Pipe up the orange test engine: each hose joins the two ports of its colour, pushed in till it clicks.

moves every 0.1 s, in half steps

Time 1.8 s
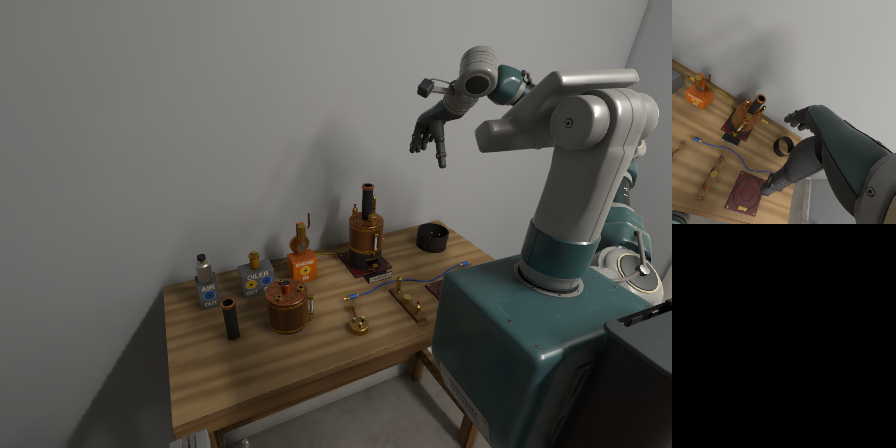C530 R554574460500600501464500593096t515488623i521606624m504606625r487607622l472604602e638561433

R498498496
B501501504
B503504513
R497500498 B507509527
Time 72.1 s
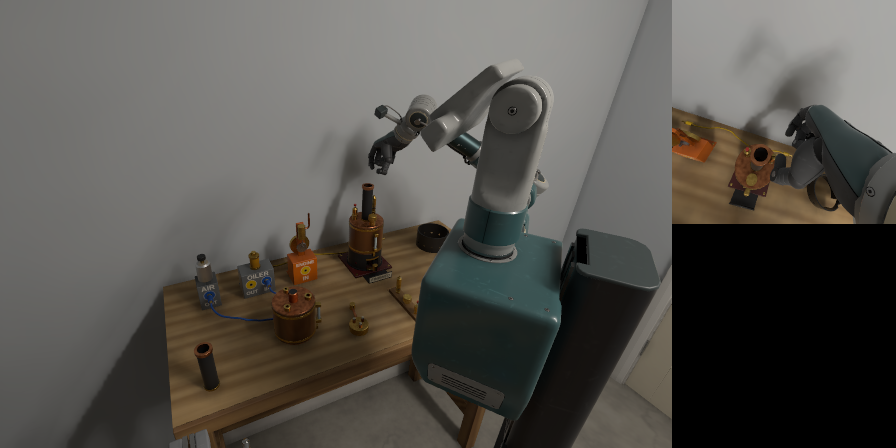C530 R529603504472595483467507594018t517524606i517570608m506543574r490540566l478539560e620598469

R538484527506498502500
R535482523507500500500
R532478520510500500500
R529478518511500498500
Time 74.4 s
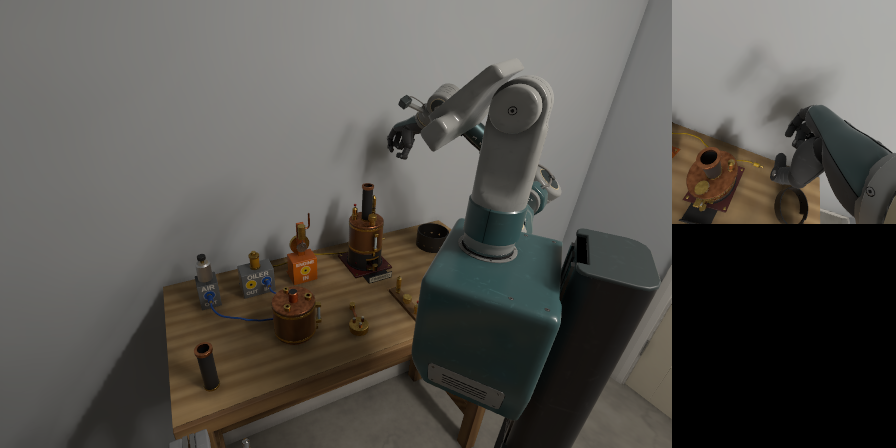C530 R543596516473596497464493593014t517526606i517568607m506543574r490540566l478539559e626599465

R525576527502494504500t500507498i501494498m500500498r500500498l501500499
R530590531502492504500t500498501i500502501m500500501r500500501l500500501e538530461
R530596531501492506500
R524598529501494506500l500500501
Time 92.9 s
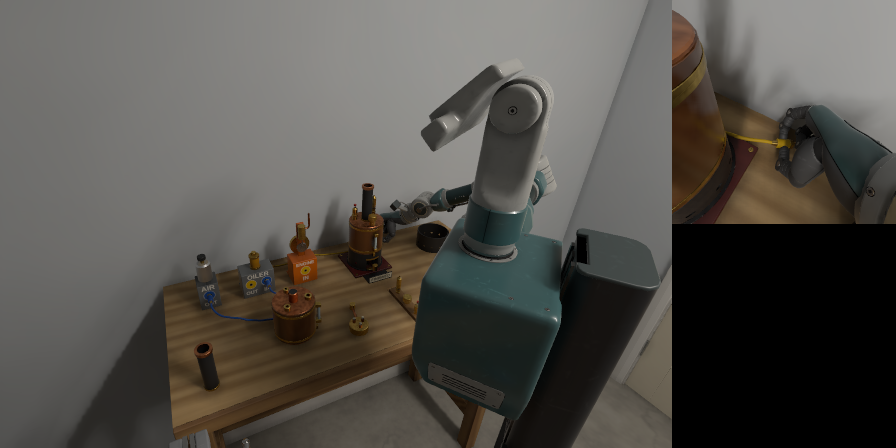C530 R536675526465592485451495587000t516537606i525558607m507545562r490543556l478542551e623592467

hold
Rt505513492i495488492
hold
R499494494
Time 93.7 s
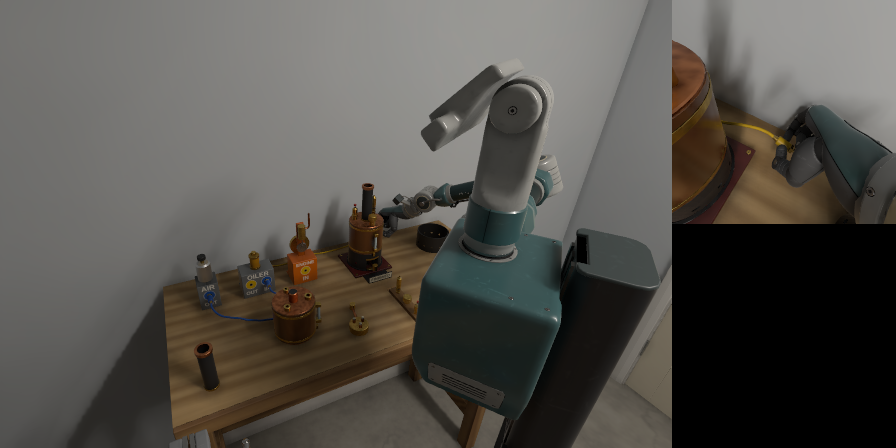C530 R538668526464592486451494587000t522537605i518559607m507545562r489543556l478542551e626590465

R514420498503504500500
R517406497500506500500
R518400498500508500500t500512493i502489493
R518396498501512498500
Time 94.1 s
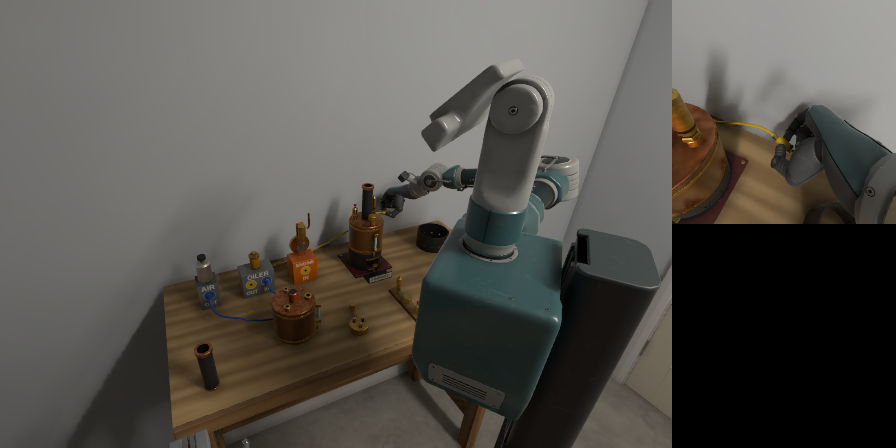C530 R542648526464593489456493590000t523537605i518559608m507545562r489543556l478542551e633589459

R517394500500512497500e519496479
R514394498498512499500e511504488
R510394497498512499500t500515491i503486491
R500400490500512497500
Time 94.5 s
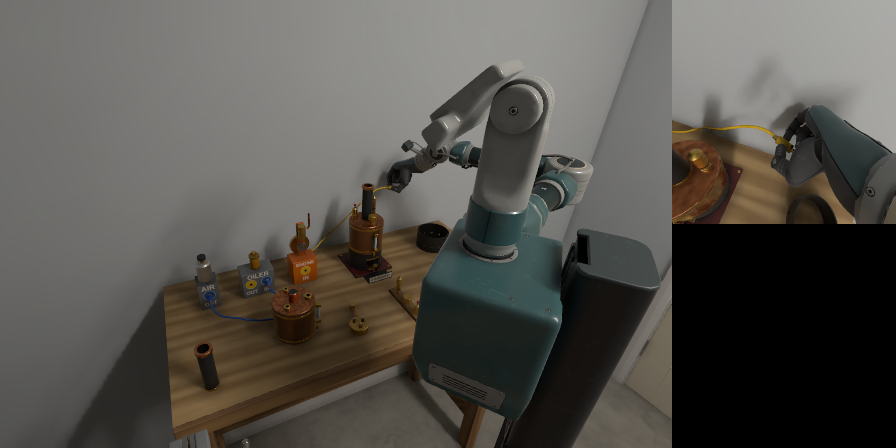C530 R545625526464593492465494593000t523537605i519559608m507545562r489543556l478542551e636588455

R487406481500510497500t499512494i502488494
R469414471498508499500t500515492i503485491
R453422462498506499500t500518489i504483489e472504529
R442426457500506497500t501521486i505480486e463510538
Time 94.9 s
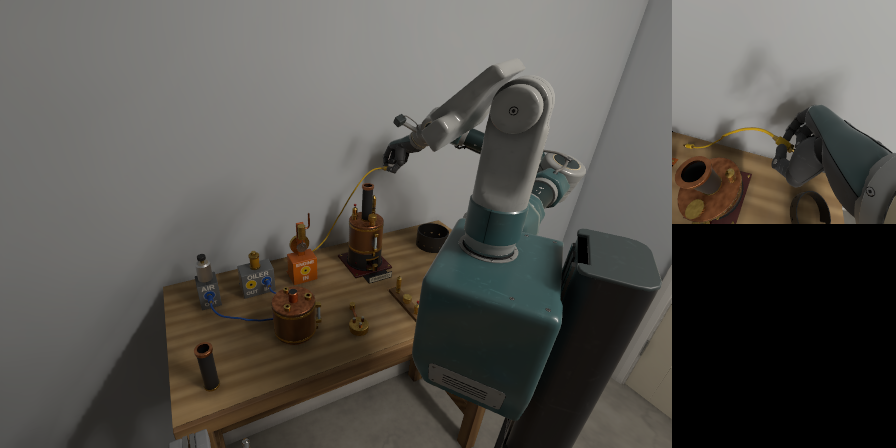C530 R538607520465594494471495595000t521537605i518559608m507545562r489543556l478542551e633588459

R436430452501506498500t501523484i505478484e450512546
R431432449498506499500t502525481i506476481
R431432449498506499500t502526480i506475480
R432432447498506499500
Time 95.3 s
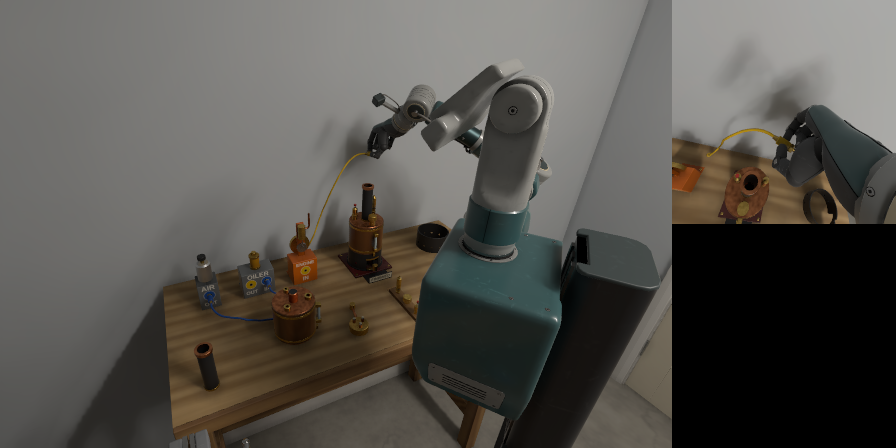C530 R524592510466594495475496597000t521538605i518559608m507545562r489543556l478542551e619590470

R435432447498504499500
R440438443500504497500
R447444436500504497500
R458454424498504499500
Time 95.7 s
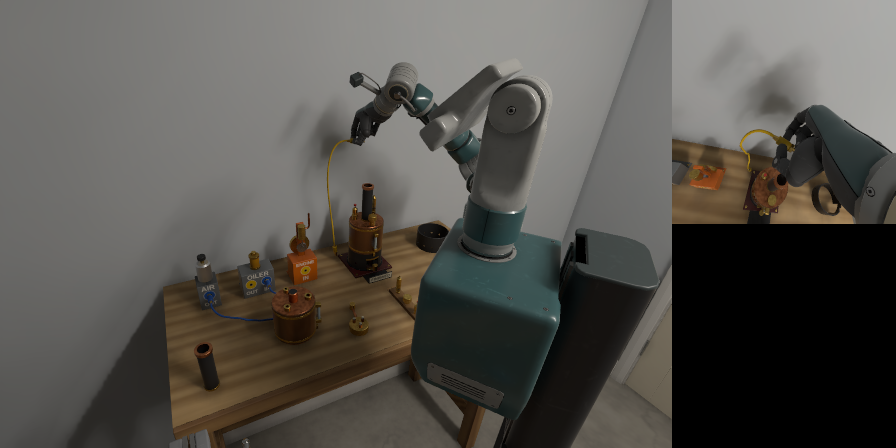C530 R511579497467594496478497598000t521538605i518559608m507545562r489543556l478542551e597590480

R473464414498502499500e439480513
R489480411500500497500e465474505
R506496416e496480499
R523514430498500499500e525486493
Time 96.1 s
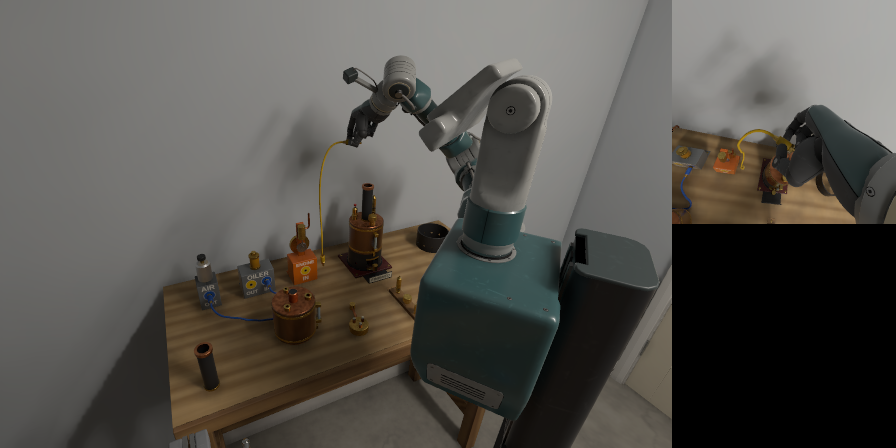C530 R510577479468595496479497598000t521538605i518559608m507545562r489543556l478542551e588585482

R539528449497500498500
R555542471497500498500
R569556490498502496500t502525481i507474479
R577564503
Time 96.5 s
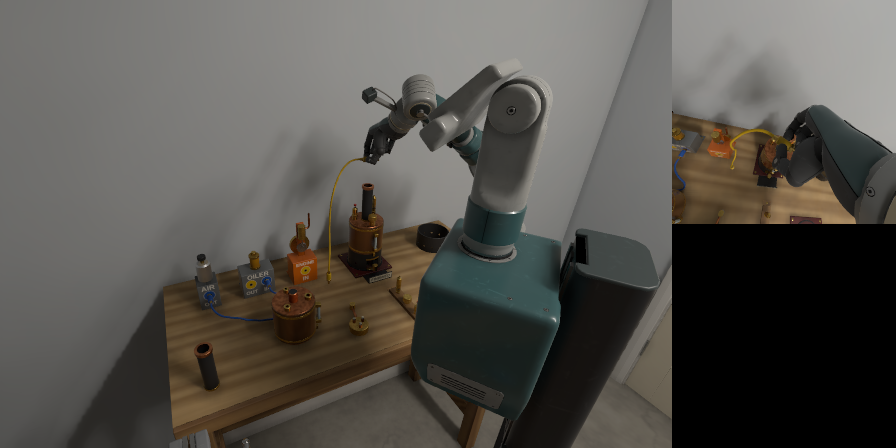C530 R522587475470595495481499598000t521538605i518559608m507545562r489543556l478542551e602588478

R580566508
R579568509500502497500
R579568509e622522408
R579568509500502497500t501523483i506476481
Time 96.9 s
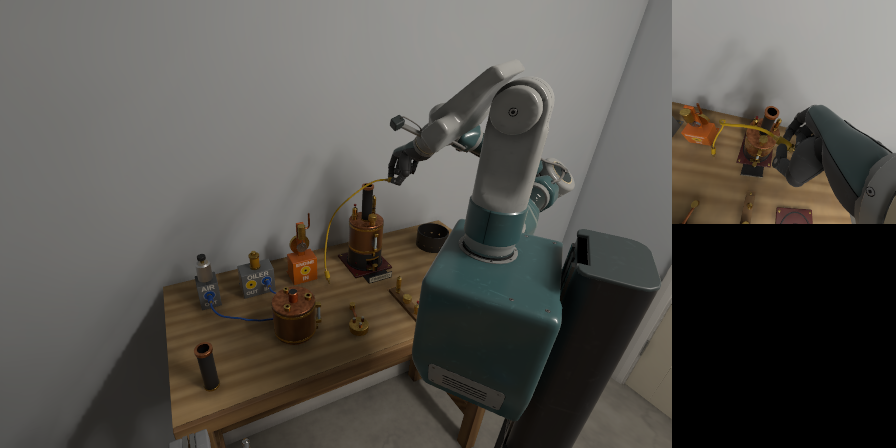C530 R540603478471596495482500598000t521538605i518559608m507545562r489543556l478542551e630593462

R581568511t501525481i507474479
R580570512500502497500t501523483i506476481e588530383
R578570514t500520486i505478483e568536387
R573574515500504497500t501523484i506476481e555528392
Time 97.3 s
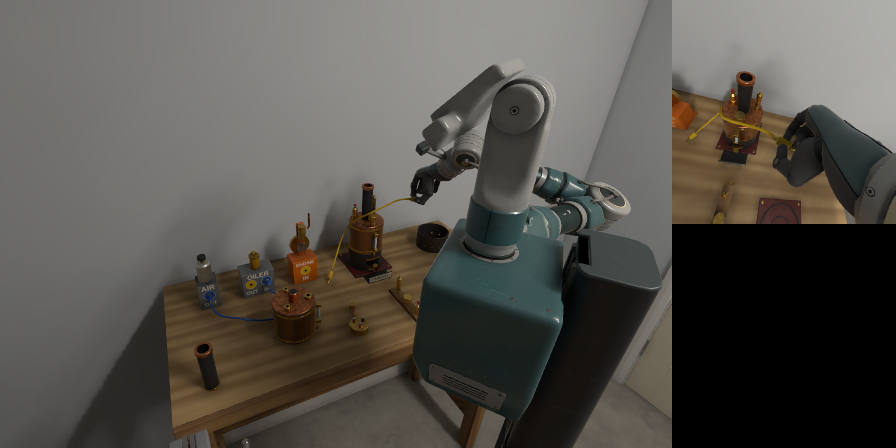C530 R557618481472596495483501598000t520538605i518559608m507545562r489543556l478542551e648599438

R570578515t502525481i507474478e540526398
R564580516500502497500t502525481e529524410
R558584519500504497500e522522425
R552588520e511520439
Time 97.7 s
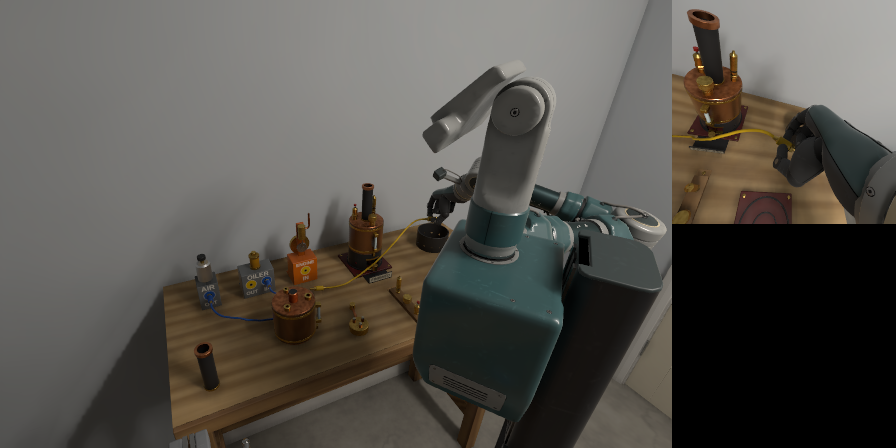C530 R569634484473596494485501599000t520538605i518559608m507545562r489543556l478542551e655604418

R549590520500502497500e509518450
R549590520500502497500e505502462
R549592520500504497500e509464477
R548590519e506438499
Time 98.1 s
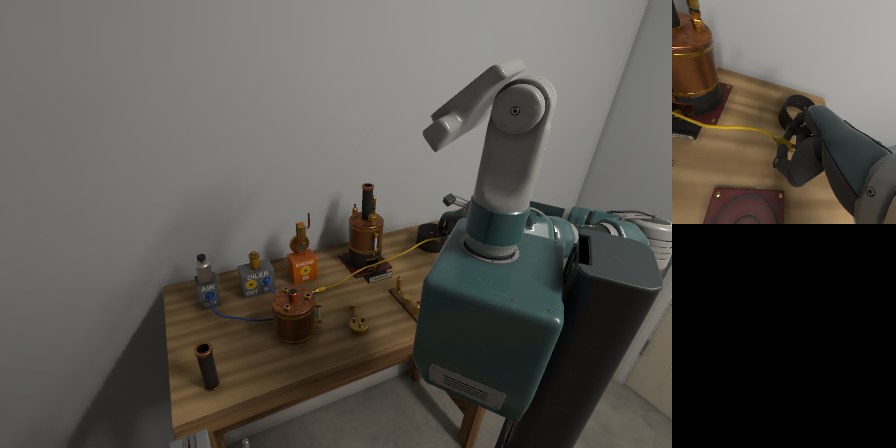C530 R582657489475597494487503599000t520538605i518559607m507545562r489543556l478542551e657602410

R543586518500502497500
R537576517e496450529
R530566514501502498500e494444540
R520554507e492468536
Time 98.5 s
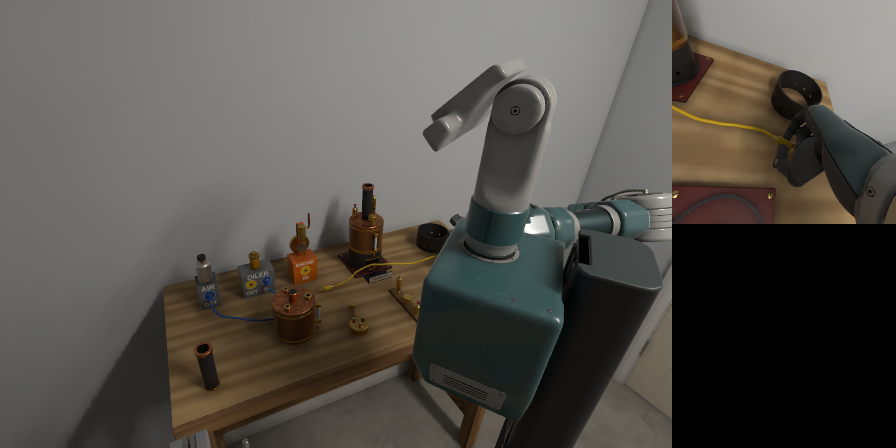C530 R590673493476597494488503599000t520538605i518559607m507545562r489543556l478542551e656591415

R509540504500502500500e494494525
R503524502t501522485i506477481
R500514500t500518489i505480485m500501498r500501498l500501499
Rt499514492i504483488l500501498
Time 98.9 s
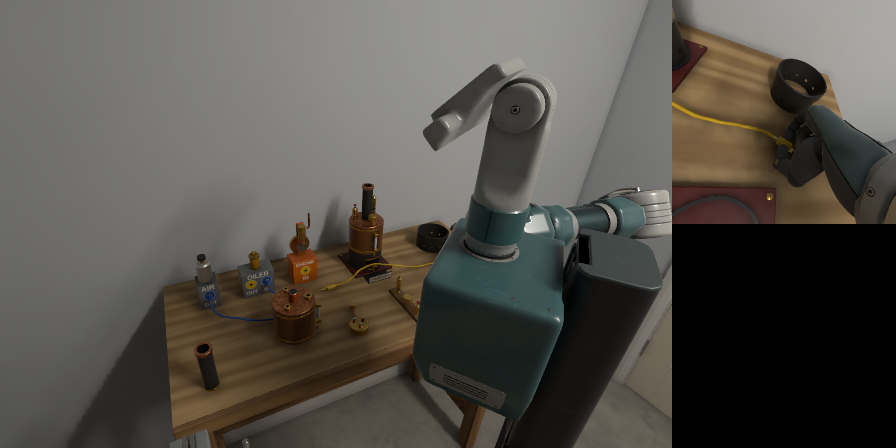C530 R591678493476597494488503599000t519538606i518559607m507546561r489544555l478543550e656591417

Rt499510494i503487491m500500499l500500499
R497500500m500499501r500500501
hold
hold
